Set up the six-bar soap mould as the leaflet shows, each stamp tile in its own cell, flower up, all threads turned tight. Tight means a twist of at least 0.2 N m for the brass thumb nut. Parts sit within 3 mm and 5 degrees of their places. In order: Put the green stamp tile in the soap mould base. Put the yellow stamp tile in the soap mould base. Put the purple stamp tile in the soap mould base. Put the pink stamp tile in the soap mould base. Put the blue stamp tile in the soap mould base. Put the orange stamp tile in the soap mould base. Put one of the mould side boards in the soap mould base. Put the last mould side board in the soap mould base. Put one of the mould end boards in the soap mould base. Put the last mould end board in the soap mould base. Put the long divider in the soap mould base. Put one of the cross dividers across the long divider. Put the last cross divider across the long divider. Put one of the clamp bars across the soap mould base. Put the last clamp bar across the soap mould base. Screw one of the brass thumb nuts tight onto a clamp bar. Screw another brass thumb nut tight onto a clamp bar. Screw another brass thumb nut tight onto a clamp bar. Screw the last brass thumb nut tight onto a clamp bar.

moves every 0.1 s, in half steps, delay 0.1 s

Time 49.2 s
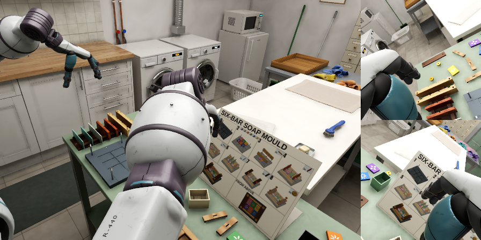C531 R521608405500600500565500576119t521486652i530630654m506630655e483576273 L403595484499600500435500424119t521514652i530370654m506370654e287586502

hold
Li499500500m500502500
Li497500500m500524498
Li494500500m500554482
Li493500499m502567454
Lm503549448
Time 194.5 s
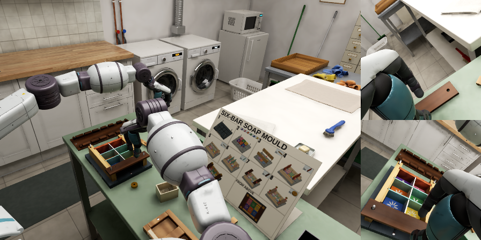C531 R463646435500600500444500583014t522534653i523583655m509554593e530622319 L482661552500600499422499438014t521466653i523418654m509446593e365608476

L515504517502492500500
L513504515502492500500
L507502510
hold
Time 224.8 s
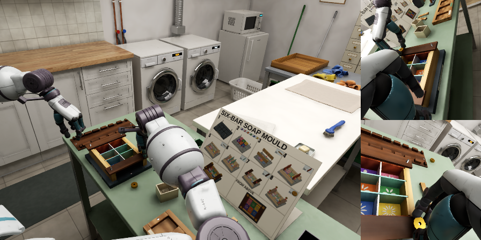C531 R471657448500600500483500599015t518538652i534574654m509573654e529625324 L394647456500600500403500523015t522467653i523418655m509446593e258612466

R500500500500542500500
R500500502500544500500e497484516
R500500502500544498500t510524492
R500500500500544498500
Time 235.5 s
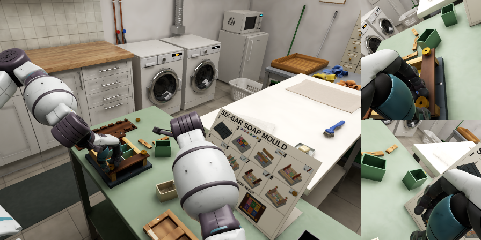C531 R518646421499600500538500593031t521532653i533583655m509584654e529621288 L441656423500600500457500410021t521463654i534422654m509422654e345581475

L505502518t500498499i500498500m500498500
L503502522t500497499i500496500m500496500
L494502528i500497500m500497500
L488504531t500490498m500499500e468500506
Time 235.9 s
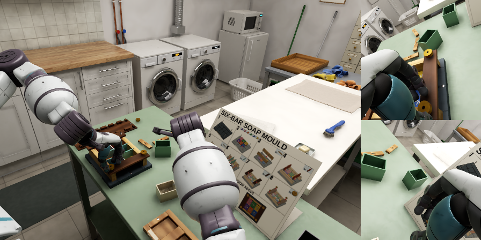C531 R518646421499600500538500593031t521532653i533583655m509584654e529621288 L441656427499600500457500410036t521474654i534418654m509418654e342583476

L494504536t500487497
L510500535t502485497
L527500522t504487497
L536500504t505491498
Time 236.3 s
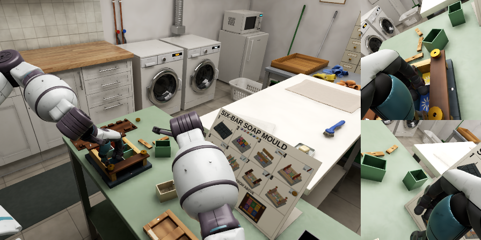C531 R518646422500600500538500593031t521532653i533583655m509584654e529621289 L442657433500600500457500410023t519461651i534418654m509418654e339584477

L537500486
L532500474t503500501
L514500471t501503502e533488488
L498500472t500507502
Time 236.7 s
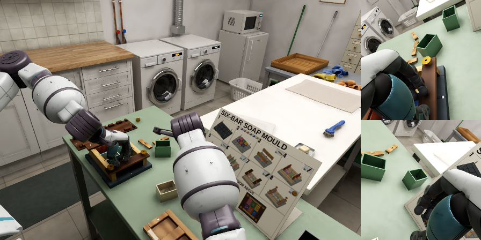C531 R518646421499600500538500593031t521532653i533583655m509584654e529621288 L448657429499600500457500410019t523457651i534418654m509418654e346584475

L485500477t498509502
L479502485t497511502
L472502498t494512502
L467502512t492511501
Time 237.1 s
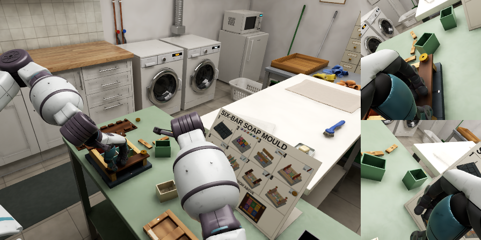C531 R518647421499600500538500593031t521532653i533583655m509584654e529621288 L446657425500600500457500410024t528462652i534418654m509418654e348582474

L466502524t489507500
L472502532t488500499
L490502535t492493499
L508502533t497491499e484500503
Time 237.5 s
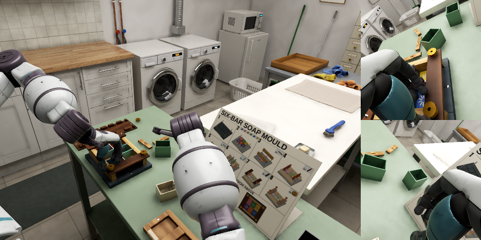C531 R518646421499600500538500593031t521532653i533583655m509584654e529621288 L440657430500600500457500410037t517475653i534418654m509418654e340583476

L523500520t500492499
L534498504t502493499
L535500486t505495500
L532500472t507498501
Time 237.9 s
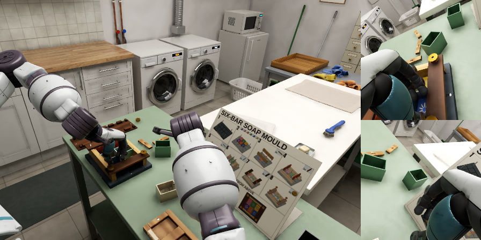C531 R518646422499600500538500593031t521532653i533583655m509584654e529621288 L445657433499600500457500410026t512464651i534418654m509418654e340584476

L518500465t509503502
L500502466t509508503
L484504473t506511503e506492494
L475504482t502513503
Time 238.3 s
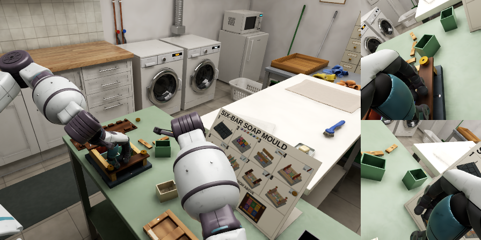C531 R518647421499600500538500593031t521532653i533583655m509584654e529621288 L448657427500600500457500410019t525458652i534418654m509418654e348583475

L472502496t498511502
L469500510t495509501
L469502522t492506500
L472502528t491499499
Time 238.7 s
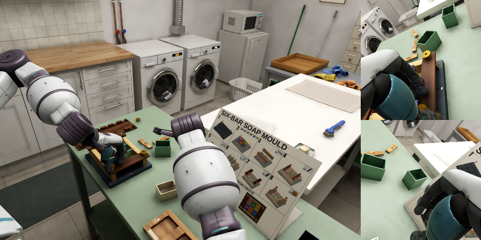C531 R518646421499600500538500593031t521532653i533583655m509584654e529622288 L442657426500600500457500410037t530475655i534418654m509418654e345582475

L488500533t491492498
L506500534t493488498e484498501
L525500522t497487498e506498498
L536500506t501488498e528500494
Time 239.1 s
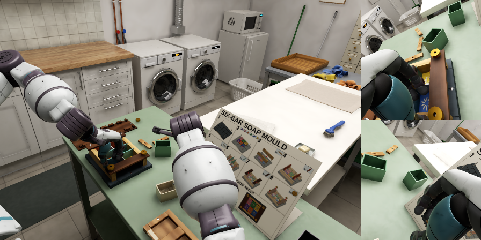C531 R517646422499600500538500593031t521532653i533583655m509584654e529621288 L441657433500600500457500410034t516472653i534418654m509418654e338583477

L537502486t503492499
L532500474t507496500
L516500467t509501501
L498500466t507505502
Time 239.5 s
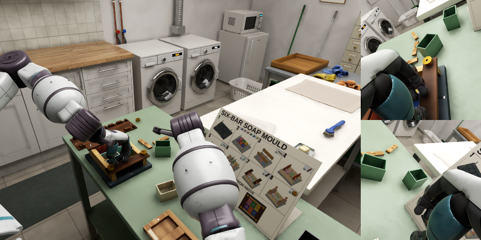C531 R518647422499600500538500593031t521532653i533583655m509584654e529621288 L448657430500600500457500410019t518457650i534418654m509418654e345583475

L486502473t505509503
L477502482t501512503
L472502496t497512503
L469502510t495511502e468496506
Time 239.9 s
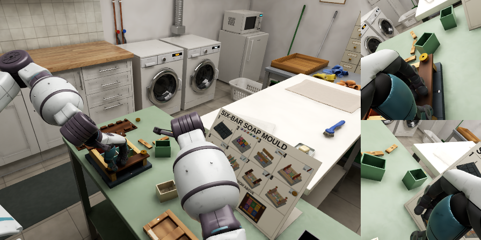C531 R518646421499600500538500593031t521532653i533583655m509584654e529621288 L445657426500600500457500410026t530464653i534418654m509418654e346583475

L467502522t491508501
L470502528
L488502535t489494499
L506500536t492489498
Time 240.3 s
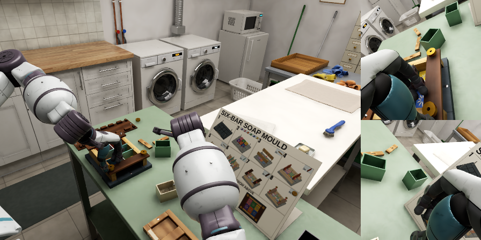C531 R518646421499600500538500593031t521532653i533583655m509584654e529621288 L440657429500600500457500410040t523479655i534418654m509418654e341583476

L525500522t496487498
L536500504t500488498
L537500486t504491499e539492490
L532500472t508496500
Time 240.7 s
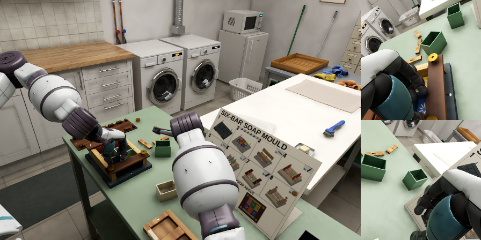C531 R518646422499600500538500593031t521532653i533583655m509584654e529621289 L445657433499600500457500410025t512463651i534418654m509418654e341584477

L516502465t508501501
L498502468t508506502
L486502475t506510503
L477502480t503514504
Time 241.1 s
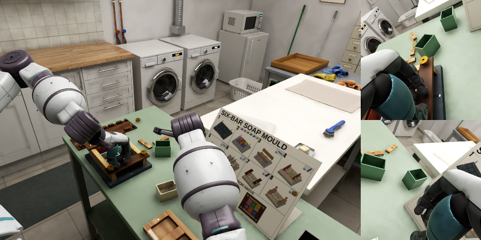C531 R518647421499600500538500593031t521532653i533583655m509584654e529621288 L447657427500600500457500410018t525456651i534418654m509418654e348583475

L473504486t499514503
L473504490t495514502
L474502492t492510501e488494499
L480500493t492505500e492492497
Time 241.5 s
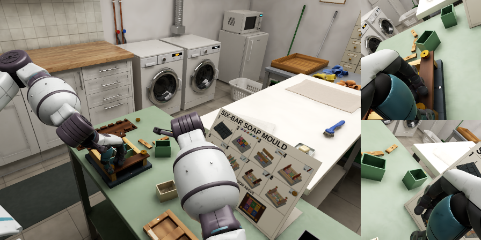C531 R518646421499600500538500593031t521532653i533583655m509584654e529621288 L442657424500600500457500410033t524471654i534418654m509418654e346582475

L490500493t496498500m500499500
Lt499495499i500499500
hold
Lm500499501
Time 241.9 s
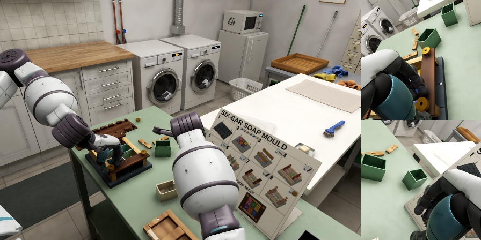C531 R518646421499600500538500593031t521532653i533583655m509584654e529621288 L441657423500600500457500410032t521469653i534417654m509417654e345582475

L502500498t500501500i500497500m500497501
L514500493t500505500i500494500m500494500
L529500490
L539500511m500496500
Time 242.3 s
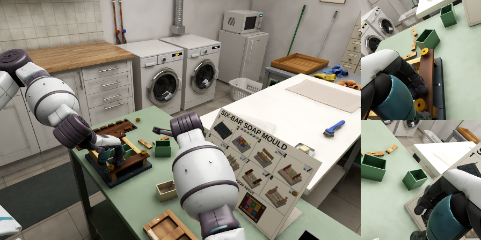C531 R518646421499600500538500593031t521532653i533583655m509584654e529621288 L443657423500600500457500410037t521471653i534413654m509413654e347582474

L536500534e504504500
L502500526
L470500506
L458500505t499501500
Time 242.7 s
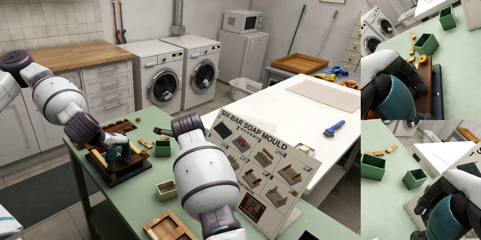C531 R518647422499600500538500593031t521532653i533583655m509584654e529621288 L447657427499600500457500410042t525473653i534411654m509411654e349582474

L459500517t495500500
L468500536t493497500
L479502543t493494499e453504509
L484502507t496491499e484494499
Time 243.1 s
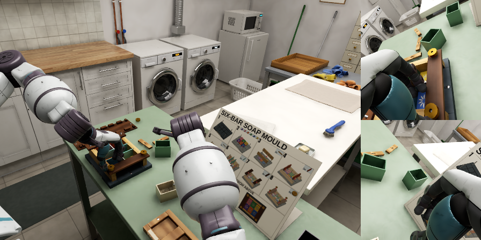C531 R518646421499600500538500593031t521532653i533583655m509584654e529621288 L439657432500600500457500410045t520476654i534411654m509411654e337584477

L489500459t500495499
L520498441t502499500
L553500455t503501500
L561502494e555494486
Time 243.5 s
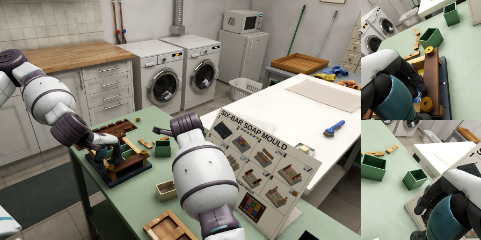C531 R518646421499600500538500593031t521532653i533583655m509584654e529621288 L443657423500600501457500410041t520472653i534411654m509410654e347582474

L542502529
L502500526
L467500508
L458498505
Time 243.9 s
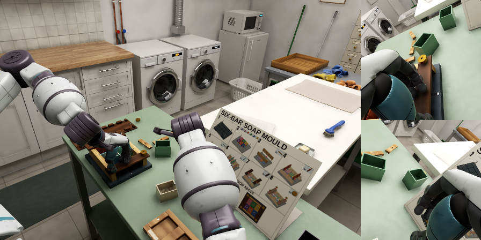C531 R518647422499600500538500593031t521532653i533583655m509584654e529621288 L447657427499600500457500410042t525473653i534411654m509410654e349582474

L461500518t494500500
L470500536t493497500
L479502543t493494499e453504509
L482502507t496491499e482492499
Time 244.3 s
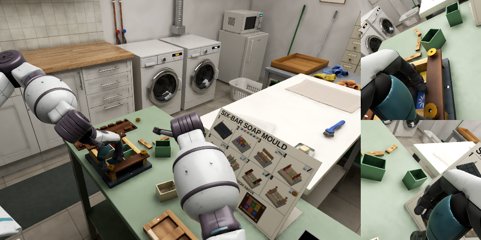C531 R518646421499600500538500593031t521532653i533583655m509584654e529621288 L440657430500600500457500410048t520479654i534411654m509410654e340584476

L488500461t499494499
L522498441t502499500
L555498455t503501500
L558502496
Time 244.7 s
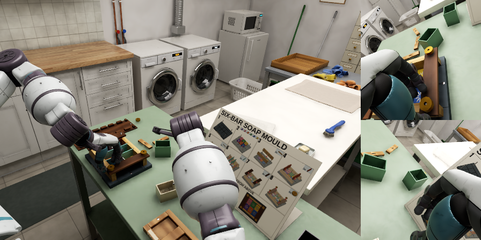C531 R518646421499600500538500593031t521532653i533583655m509584654e529621288 L443657423500600501457501410041t520472653i534411654m509410654e348582474

L540502531e514500495
L502500528e486502503
L470498506e472500506
L458500505
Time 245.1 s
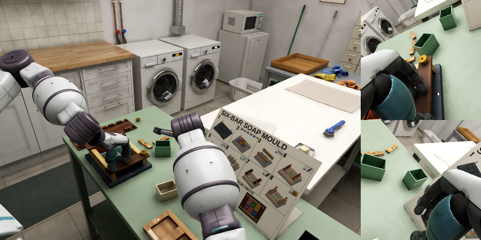C531 R518647422499600500538500593031t521532653i533583655m509584654e529621288 L447657427499600500457500410042t525473653i534411654m509410654e349582474

L459500517t494500500
L468500536t493497500
L477502543t493494499
L482502507t496491499
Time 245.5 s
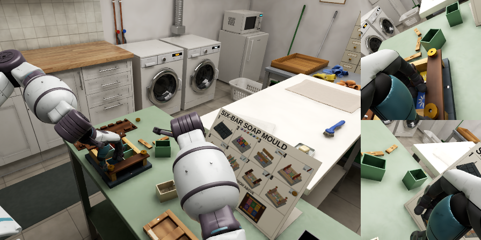C531 R518646421499600500538500593031t521532653i533583655m509584654e529621288 L440657430500600500457500410048t520479654i534411654m509410654e340583476

L486502463t500496500i500501500m500502500e514486493
L505500450t502496500i500504500m500505500
L524498463t503496500
L521500483t502495500i500504500m500504500
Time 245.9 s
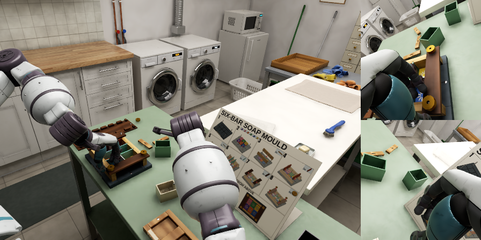C531 R518646421499600500538500593031t521532653i533583655m509584654e529621288 L440657424500600501457501410036t520470653i534414654m509414654e344582475

Lt501497500i500501500
Lt501490498i499505499m499505498
Lt500499500i500501500m500501500
L500500498t500495499i500503500m500503499
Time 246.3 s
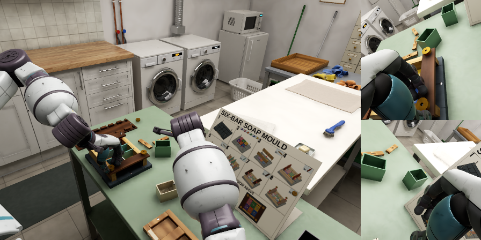C531 R518646422499600500538500593031t521532653i533583655m509584654e529621288 L441657424500600500457500410027t522465653i533417654m509418654e345582475

Lt500503501i501499501m500498501
hold
L502500500i500499500
hold
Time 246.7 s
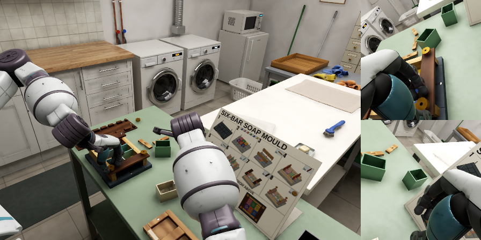C531 R518646422499600500538500593031t521532653i533583655m509584654e529621288 L441657423500600500457500410030t522467653i534417655m509417654e345582475

hold
hold
L500500500500506500500t500495500i500503500m500503500
L500500500500510500500t500494500i500504500m500505500
L500500500500508500500t500494500i500504500
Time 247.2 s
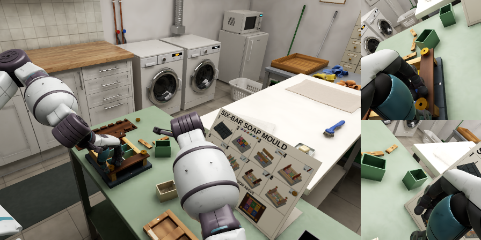C531 R518646421499600500538500593031t521532653i533583655m509584654e529621288 L441657423500600500454500411027t522466654i534418654m509418654e345582475

Lt500500499i500504500m500505500
Li500504500m500505500
L500502502500502500500i500504500m500505500
L500502502500512500500i500505500m500499500
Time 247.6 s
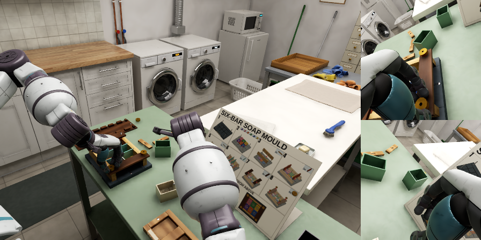C531 R518646421499600500538500593031t521532653i533583655m509584654e529621288 L441657423500600500452500412021t522465653i534423654m509424655e344583475

L500500500500524500500t499500500i500505500
L500500500500534500500i500505500m500498500e461510510
L500500500500540500500t500495499i499502499m500504499
L498500500498542500500t501483496i499506497m500510497
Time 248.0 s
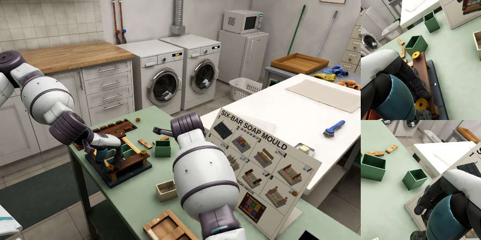C531 R518646421499600500538500593031t521532653i533583655m509584654e529621288 L442657423499600501436500423021t522466653i534428655m509423655e339584477

L498500500498542500500t502473492i498510496m499514495
L498500502498544498500t502473491i498512495m499513494e447522509
L500500502498544498500t501473491i498513495m499514494
L500498502500544500500t500473491
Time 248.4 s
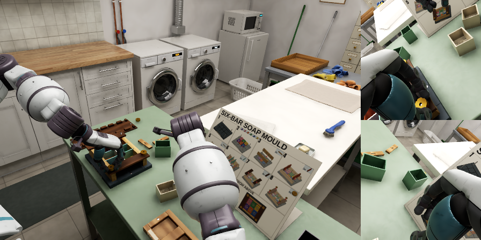C531 R518646421499600500538500593031t521532653i533583655m509584654e529622288 L441657423499600501413500452016t525463653i534428654m508426654e326590480

L500500502500542500500
L500500502498542498500t499473491i497512496
L500498502498544498500e460520505
L500498502498544500500
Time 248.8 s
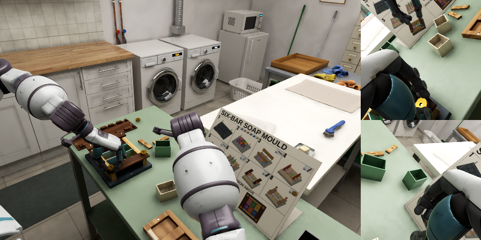C531 R518646421499600500538500593031t521532653i533583655m509584654e529622288 L441657423500600501402500482016t525463653i534428654m509426654e319595481

L500500502498544500500
L500500502498544500500t497473491m500512495
L500500502498542500500
L500500500498542500500e496522504
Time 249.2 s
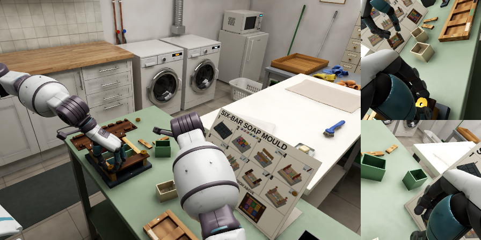C531 R518646421499600500538500593031t521532653i533583655m509584654e529622288 L441657423500600501401500514016t525463653i534427655m509427654e315600482

L502500500500544500500
L502500502500544500500
L500500502498544500500
L500500502498544502500t495474491e518528505
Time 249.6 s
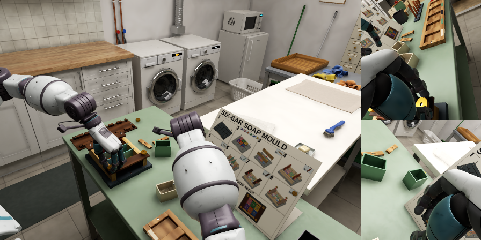C531 R518646421499600500538500593031t521532653i533583655m509584654e529621288 L441657423500600501411500545016t525463653i534427655m509427654e316606484

L500500500500542502500
L502500500500532500500
L502500500498520500500
L500500500500516502500
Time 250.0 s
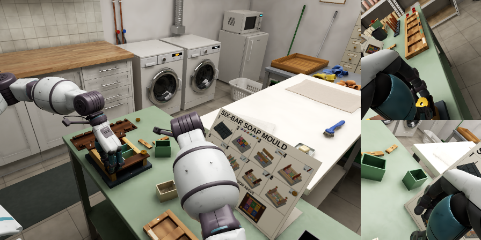C531 R518646421499600500538500593031t521532653i533583655m509584654e529621288 L441657423500600500423500564015t526463653i534426655m509427654e319610484

L500500500500516502500
L500500500500516500500t493474490i497515494m499510495e508502501
L500500500500516500500
L500500500500516500500
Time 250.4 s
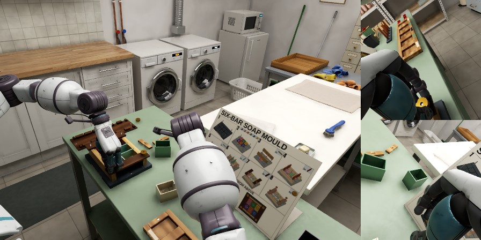C531 R518646421499600500538500593031t521532653i533583655m509584654e529621288 L441657423500600500431500572015t526462653i534426655m509427654e321612485

L502498500500516500500
L500500500500494500500
Lt492475491
hold
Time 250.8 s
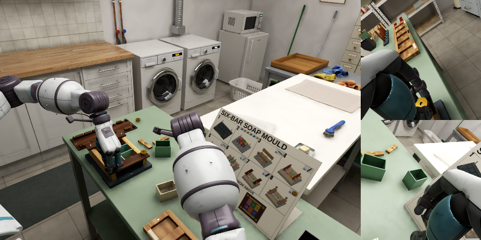C531 R518646422499600500538500593031t521532653i533583655m509584654e529621288 L441657423500600500432500573015t525462653i534427654m508427654e321613485

L502500500
hold
L502500500500508500500
L502500500500518500500
L502500500500526500500t492475491i498513496e520510501
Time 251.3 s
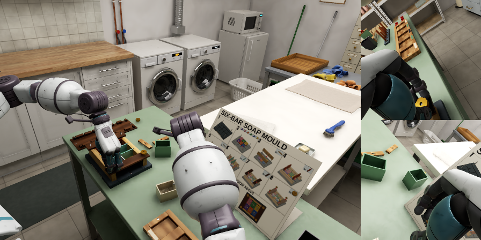C531 R518646421499600500538500593031t521532653i533583655m509584654e529621288 L441657423500600500434500575015t525462653i534427654m508427654e322614485

L502500500500528500500
L502500500500526500500
L502500500500520502500
L500500500500496500500
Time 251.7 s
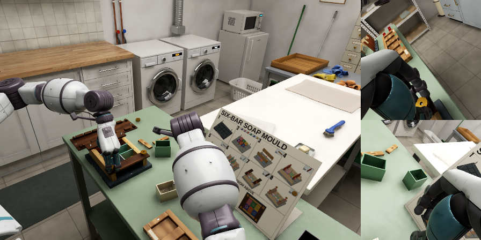C531 R518646421499600500538500593031t521532653i533583655m509584654e529621288 L441657423501600500447501585015t525462653i535427655m508427654e325616485

hold
hold
hold
hold
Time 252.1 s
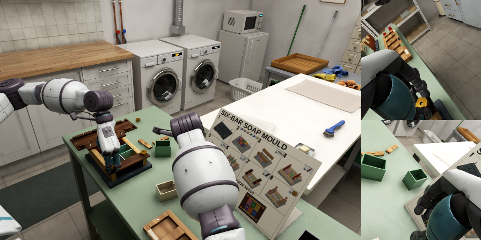C531 R518646421499600500538500593031t521532653i533583655m509584654e529621288 L441657423501600500445501584015t523462653i535427655m508427654e325616485

R497502520500508500500 Lt495482494i497510496m500508497
R493506542500518500500 L500498500t498495499i499503499m500502499
R487512571500530500500 Lt500501500i500499500m500499500
R486514593500540500500
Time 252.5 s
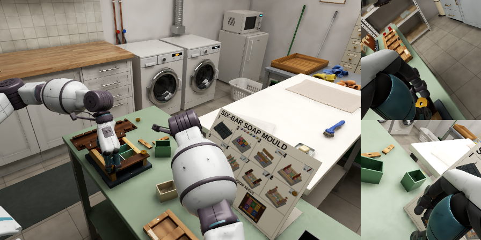C531 R517647427499600500547500588031t521532653i533583655m509584654e530621299 L441657423501600500445501584017t524463653i535426655m508426654e325616485

R485514609500548498500e499488638 L500498500i500499500m500499500
R490516618500552498500e488484654 L500496500500500500500t499500500i500499500m500499500
R500516622500554498500e478490657 L500480502t499502500i500497500m500497500
R510518621500556498500e468492652 L497462510500496500500t498506499i500492499m500491499
